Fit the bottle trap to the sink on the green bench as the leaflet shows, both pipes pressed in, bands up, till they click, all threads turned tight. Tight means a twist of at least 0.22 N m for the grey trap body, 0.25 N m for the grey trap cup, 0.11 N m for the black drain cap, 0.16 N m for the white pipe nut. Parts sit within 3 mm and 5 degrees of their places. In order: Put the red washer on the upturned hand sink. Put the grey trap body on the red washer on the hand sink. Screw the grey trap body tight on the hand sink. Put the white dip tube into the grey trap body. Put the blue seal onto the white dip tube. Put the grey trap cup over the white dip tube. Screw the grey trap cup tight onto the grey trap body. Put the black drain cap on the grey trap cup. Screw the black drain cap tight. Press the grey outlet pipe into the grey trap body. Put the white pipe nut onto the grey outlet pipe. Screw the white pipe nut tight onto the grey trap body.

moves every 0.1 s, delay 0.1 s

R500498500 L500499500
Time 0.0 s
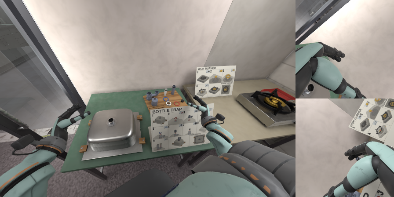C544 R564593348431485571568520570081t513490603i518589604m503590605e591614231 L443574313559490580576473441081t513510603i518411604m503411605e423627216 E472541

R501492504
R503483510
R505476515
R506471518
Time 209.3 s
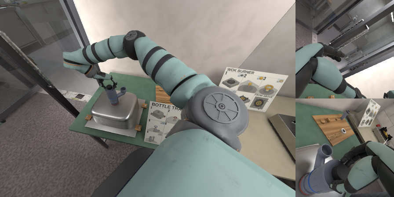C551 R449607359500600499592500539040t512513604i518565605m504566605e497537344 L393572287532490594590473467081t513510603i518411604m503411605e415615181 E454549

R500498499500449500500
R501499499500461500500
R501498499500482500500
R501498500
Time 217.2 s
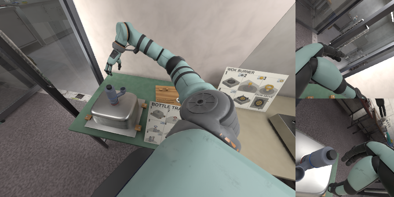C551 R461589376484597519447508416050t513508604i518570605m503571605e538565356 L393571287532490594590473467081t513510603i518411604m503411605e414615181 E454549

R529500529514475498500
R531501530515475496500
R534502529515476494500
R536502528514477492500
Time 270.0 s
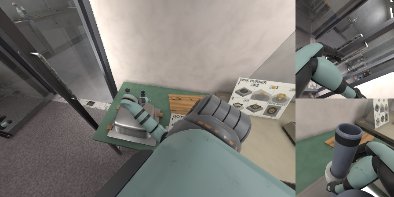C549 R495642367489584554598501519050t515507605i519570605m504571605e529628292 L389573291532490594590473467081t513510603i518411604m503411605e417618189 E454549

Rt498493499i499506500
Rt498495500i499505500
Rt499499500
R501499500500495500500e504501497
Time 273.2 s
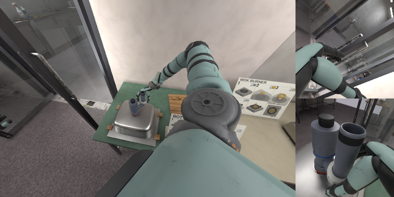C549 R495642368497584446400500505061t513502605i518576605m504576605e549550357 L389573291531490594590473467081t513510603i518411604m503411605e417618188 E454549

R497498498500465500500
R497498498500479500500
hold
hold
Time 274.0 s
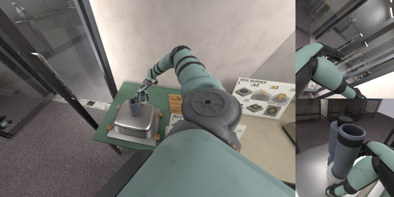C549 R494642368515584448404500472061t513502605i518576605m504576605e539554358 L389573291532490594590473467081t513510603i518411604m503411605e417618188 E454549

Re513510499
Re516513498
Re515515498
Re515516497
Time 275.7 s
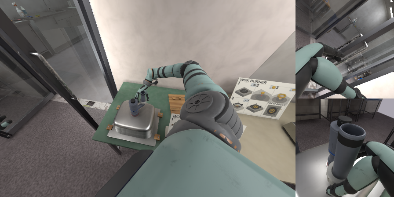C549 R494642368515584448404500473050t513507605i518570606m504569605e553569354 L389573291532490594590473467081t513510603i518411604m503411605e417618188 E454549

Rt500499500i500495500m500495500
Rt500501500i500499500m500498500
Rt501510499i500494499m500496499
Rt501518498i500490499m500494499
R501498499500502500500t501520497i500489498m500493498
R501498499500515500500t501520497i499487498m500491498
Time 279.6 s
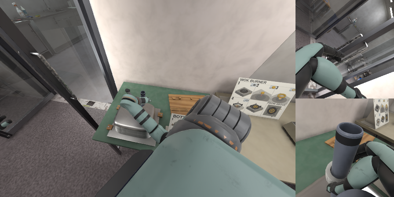C549 R495642367489584554598500519051t514506605i517569606m504569606e529628292 L389573291532490594590473467081t513510603i518411604m503411605e417618189 E454549

Rt499497500i500506500
hold
R501499499500499500500
R502499500500486500500e521502500
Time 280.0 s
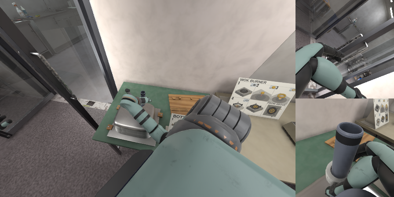C549 R495642367489584554598500519061t513502605i518576606m504576606e529628292 L389573291532490594590473467081t513510603i518411604m503411605e417618189 E454549

R503499501500471500500
R504498502501463500500t499500500e568496519
R504498502500461500500e576486530
R503499501499461500500e575474535
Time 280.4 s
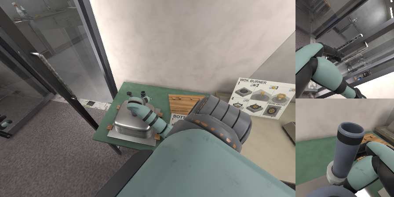C549 R495642368468584545581499558061t513502605i518576606m504576606e555626299 L389573291532490594590473467081t513510603i518411604m503411605e417618189 E454549

R502500501499461501500
R502499501499461501500
R501498501499461500500e556446538
R501497502500461501500
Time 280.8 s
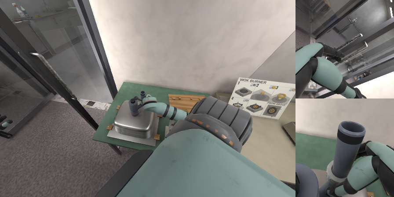C549 R495643368450584520536500593061t513502605i518576606m504576606e581608314 L389573291532490594590473467081t513510603i518411604m503411605e417619189 E454549

R501497502499461501500
R500498501499461500500
R499498502500462501500e507433540
R500496502500468501500
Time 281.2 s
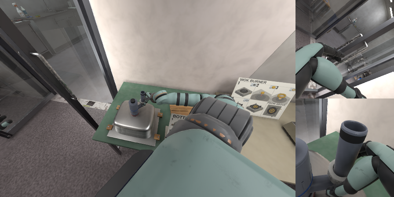C549 R494643367447584489479500598061t513502605i518576606m504576606e590582330 L389573291532490594590473467081t513510603i518411604m503411605e416618189 E454549

R501496503499476500500
R499497501499479500500
R498497500500480501500
R500497501500483501500
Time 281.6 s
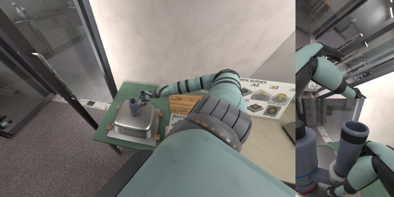C549 R494643367455584469444500583061t513502605i518576606m504576606e583564342 L389573291531490594590473467081t513510603i518411604m503411605e417618188 E454549

R501496503500486500500
R502496502500487500500
R501496501500487500500e478482512
R500497499500486499500e484491508
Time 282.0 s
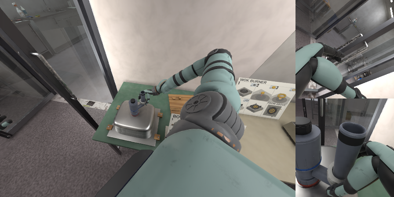C549 R494642368461583461428499569061t513502605i518576606m504576606e571551350 L389573291531490594590473467081t513510603i518411604m503411605e417619188 E454549

R500499499500482499500
R499499499500472500500
R498499499500464499500
R497499500500462499500
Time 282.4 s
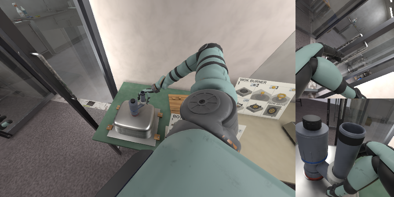C549 R494642368477584450408499540061t513502605i518576606m504576606e559550355 L389573291531490594590473467081t513510603i518411604m503411605e417619189 E454549

R496498500500462499500
R496498498501462499500
R497498497500469500500
R499498498500484500500
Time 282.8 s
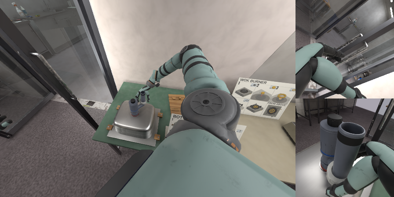C549 R495642368509584446401500485061t513502605i518576606m504576606e544555358 L389573291531490594590473467081t513510603i518411604m503411605e417618188 E454549

hold
R500499498
hold
hold
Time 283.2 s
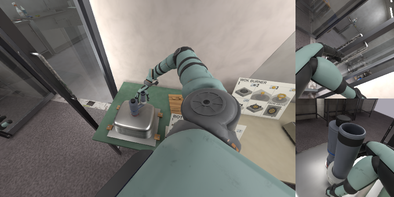C549 R494642368513584447403500477061t513502605i518576606m504576606e542555358 L389573291532490594590473467081t513510603i518411604m503411605e417619188 E454549

hold
R499499499
hold
hold
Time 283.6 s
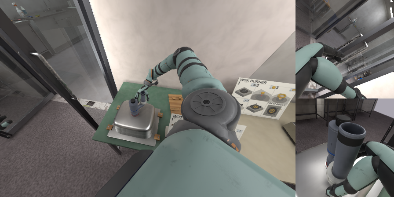C549 R494642368513584447403500477061t513502605i518576606m504576606e542556358 L389573291532490594590473467081t513510603i518411604m503411605e417618188 E454549

hold
hold
Re508508499
Re514513498
Re515514497
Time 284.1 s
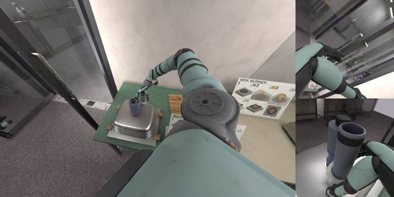C549 R494642368513584447403500477061t513502605i518576606m504576606e545558357 L389573291532490594590473467081t513510603i518411604m503411605e417619188 E454549

Re514516497
Re513516496
Re511516496
Re511517495
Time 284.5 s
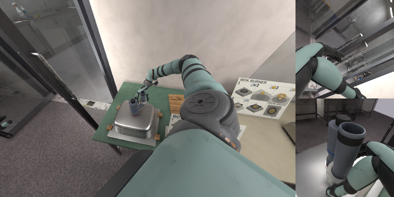C549 R494642368513584447403501477061t513502605i518576606m504576606e551565356 L389573291532490594590473467081t513510603i518411604m503411605e417618188 E454549

Re510518495
hold
hold
hold
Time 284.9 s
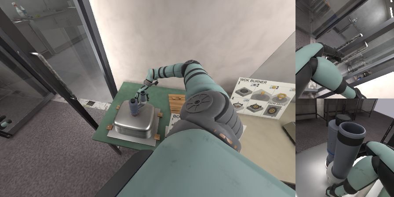C549 R494642368513584447403500477061t513502605i518576606m504576606e554569354 L389573291532490594590473467081t513510603i518411604m503411605e417618188 E454549

hold
Rt500502500i500498500m500496500
Rt500508500i500492500m500491500
Rt500510500i500490500m500489500
Rt500510500i500490500m500495500
Rt500497500i500496500
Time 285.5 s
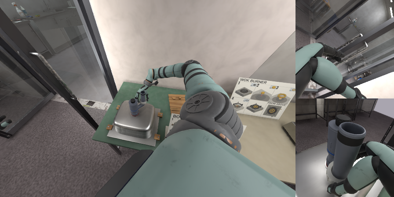C549 R494642368513584447403500477048t513508605i517568606m504568606e554569354 L389573291532490594590473467081t513510603i518411604m503411605e417618188 E454549

Rt500500499i500499499m500498499
Rt501509499i500495499m500495499
Rt501518498i500491498m500493498
R501498499500505500500t501520498i500489499
R502498499500519500500t501521497i500487498m500491498
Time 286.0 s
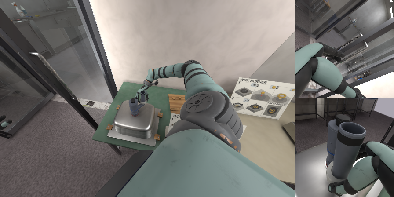C549 R494642368512584447402501480045t512509604i518566605m504567605e555569354 L389573291532490594590473467081t513510603i518411604m503411605e417618188 E454549

R503498499500532501500
R504498499500537501500
R504498499500538500500
R503498498500538500500
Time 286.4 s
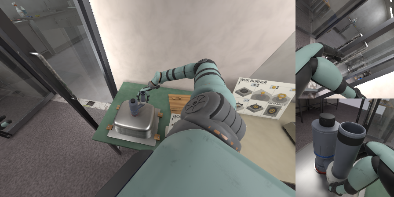C549 R494642368484584448405501531045t512509604i518566605m503566605e570564349 L389573291532490594590473467081t513510603i518411604m503411605e417618188 E454549

R503498498500538501500
R503498497500538501500
R503498497500538500500
R502498497500538500500
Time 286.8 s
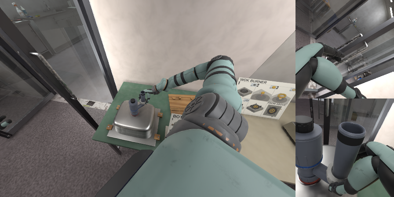C549 R494642368458584465437500577045t512509604i518566605m503566605e579557346 L389573291532490594590473467081t513510603i518411604m503411605e417618188 E454549

R502498496500538500500
R502498496501537500500e503512497
R501499495501537500500t503521497i499488498e505527494
R501499495500538500500e504541491
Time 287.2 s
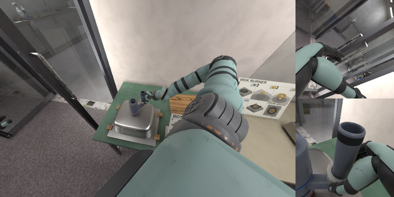C549 R495643368446584494488500599045t512509604i518566605m503566605e580562344 L389573291532490594590473467081t513510603i518411604m503411605e417618188 E454549

R501498495500538500500e501556485
R500498495500537500500e496571477
R499499495501537500500e487584465
R498498495501538500500e472593451
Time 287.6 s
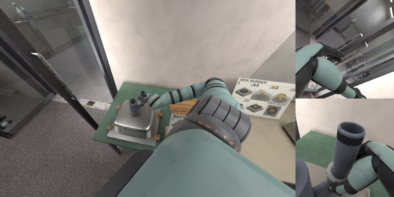C549 R495642368450584523543500590045t512509604i518566605m503566605e579591334 L389573291532490594590473467081t513510603i518411604m503411605e417618188 E454549

R498498496501539500500e453594435
R498498496501539500500e434582426
R498498496500539500500e419560428
R498498496500539500500e412536437
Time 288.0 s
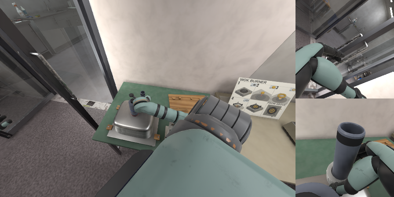C549 R495642368470584546585501552045t511509604i518565605m503566605e553625306 L389573291532490594590473467081t513510603i518411604m503411605e417618189 E454549

R499499496500534499500e420516452
R499499496500519499500e454504475
R500499497501506499500e484500491
hold
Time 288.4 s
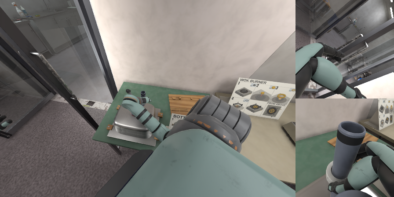C549 R496643367487584553597500523045t513509605i518566605m503566605e533629293 L389573291532490594590473467081t513510603i518411604m503411605e418618188 E454549

hold
Rt501514499i499492499m500495499
Rt500503500i500498500m500499500
Rt499499500i500501500m500501500
Rt499499500i500501500m500502500
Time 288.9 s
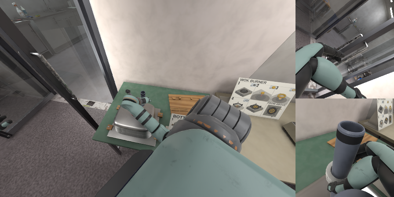C549 R495643367487584553597500523048t514507605i518568605m503568605e532629293 L389573291532490594590473467081t513510603i518411604m503411605e417618189 E454549

Rt500499500i500502500m500502500
Rt500498500i500502500m500502500
Rt500494500i500508500m500507500
Rt499495500m500508500
Rt499497500m500506500
Rt499500500
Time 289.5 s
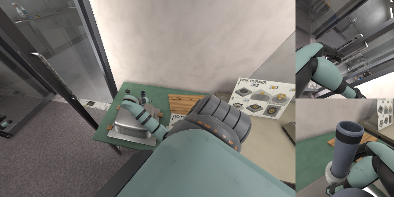C549 R495643367487584553597500523061t513502605i518575606m503575606e532629293 L389573291532490594590473467081t513510603i518411604m503411605e417618189 E454549

R501499500500496500500
R502499500500481500500e530501503
R504498501500468501500
R504498501500463501500e562494512
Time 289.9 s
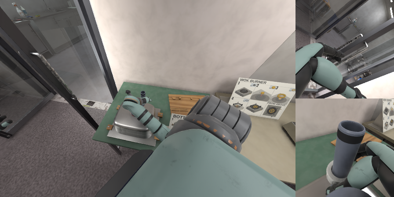C549 R495643368478584550591500541061t513502605i518576605m503576606e545629295 L389573291532490594590473467081t513510603i518411604m503411605e418618189 E454549

R504499501500462500500e565486519
R503498502500462500500e568475528
R501498502499461500500
R501498501499461501500e561453536
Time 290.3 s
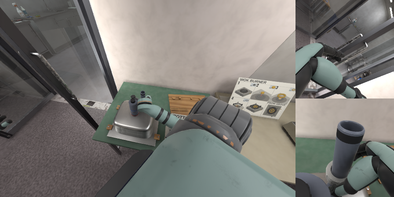C549 R495642368455584530555499584061t512502605i518576605m503576606e571619306 L389573291532490594590473467081t513510603i518411604m503411605e417618189 E454549

R501498501500462501500
R501498501500462501500
R501498501499461500500e530437539
R500498502499461500500
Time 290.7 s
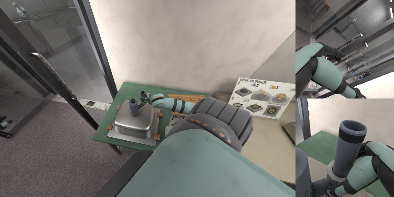C549 R494643368446584501501500600061t512502605i518576605m503576606e589595321 L389573291532490594590473467081t513510603i518411604m503411605e417618189 E454549

R499497502499464501500
R500496502500473501500e494445536
R501496502500480501500e488453530
R500498500499482500500
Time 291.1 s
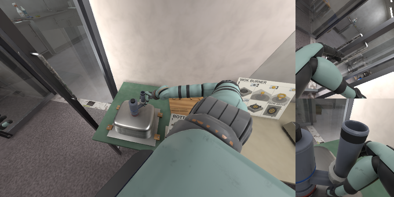C549 R494643367451584476455500590061t512502605i518576605m503576606e588572336 L389573291532490594590473467081t513510603i518411604m503411605e417618188 E454549

R499497500499483500500
R499498501500485500500
R501497502501487500500
R502496502501489500500e473471517
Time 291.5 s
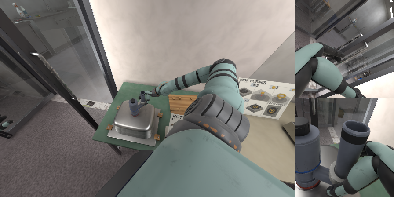C549 R494643368458584465435500576061t512502605i518576605m503576606e575555348 L389573291531490594590473467081t513510603i518411604m503411605e417619188 E454549

R502497500500489500500e479482512
R501498498499488499500
R500498498500487499500
R499499499500483500500
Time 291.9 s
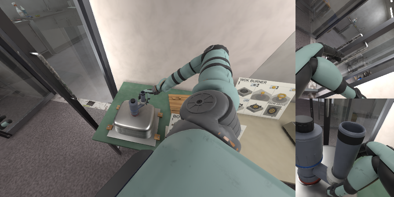C549 R494642368465584458423500564061t512502605i518576605m503576606e567549352 L389573291532490594590473467081t513510603i518411604m503411605e417618188 E454549

R498499499500473500500
R498499499500465499500
R497499499500463499500
R497499499500463499500
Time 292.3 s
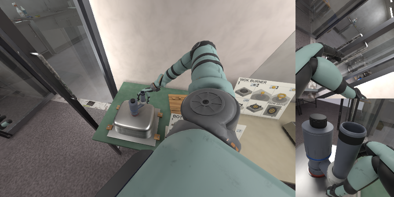C549 R494642368486584447403499526061t512502605i518576605m503576606e552550357 L389573291531490594590473467081t513510603i518411604m503411605e417618188 E454549

R497498498500462499500
R498498498500469500500
R498498498500485500500
R499499498500496500500
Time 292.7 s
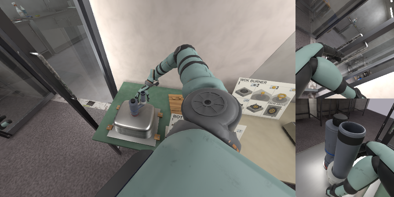C549 R495642368512584447402500478061t512502605i518576605m503576606e540554358 L389573291531490594590473467081t513510603i518411604m503411605e417618188 E454549

R500499498
hold
hold
hold
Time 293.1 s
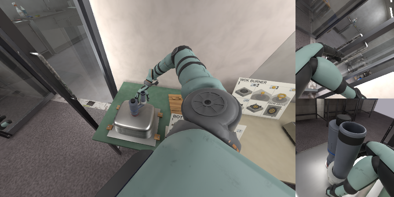C549 R494642368513584447403500477061t512502605i518576605m503576606e540554358 L389573291532490594590473467081t513510603i518411604m503411605e417618188 E454549

Re507505499
Re513511499
Re517512497
Re516515497
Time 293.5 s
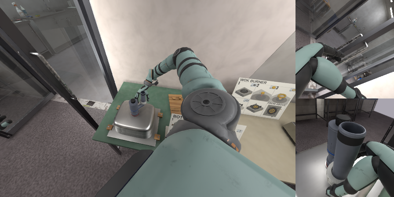C549 R494642368513584447403500477061t512502605i518576605m503576606e545558357 L389573291532490594590473467081t513510603i518411604m503411605e417618188 E454549

Re516516496
Re514516496
Re513517495
Re511517495
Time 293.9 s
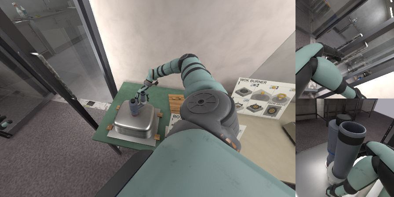C549 R494642368513584447403500477061t512502605i518576605m503576606e551565356 L389573291532490594590473467081t513510603i518411604m503411605e417618188 E454549

Re510518494
Re508516495
hold
hold
